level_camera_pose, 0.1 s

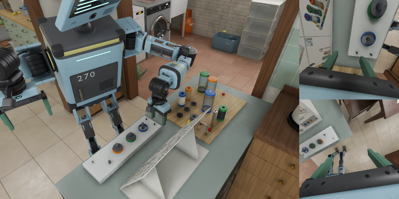R -409 466 486, 0 100 0, -83 0 -56, 110. L 30 730 739, 0 100 0, -69 0 72, 66. Base. Camera 1650, -1 63 78, 100 2 0
R398617371500600500417500444110 L508682435500600500431500572066 B500500500

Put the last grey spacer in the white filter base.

L520684440500600501420499560066
